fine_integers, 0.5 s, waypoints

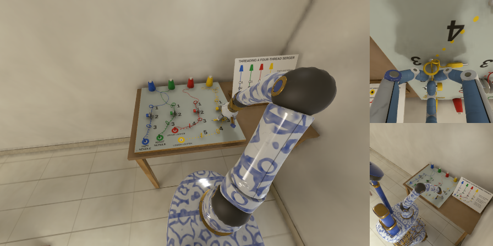R 539 -160 805, 43 -1 -90, 47 86 22, 12, tips 0 -14 132, 12 7 133, -12 7 132. Base. Head -6 51. Camera 15 142 1426, 62 -7 -78, -11 -99 0
53892,-15989,80506,7302,26113,1566,1248,0,-1423,13205,1231,717,13302,-1234,712,13240,0,0,0,-1133,8975

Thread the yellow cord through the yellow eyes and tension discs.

52231,-15890,83461,7823,27894,1000,1614,0,-1601,13219,1405,807,13303,-1408,799,13242,-15,15,0,-1115,8973
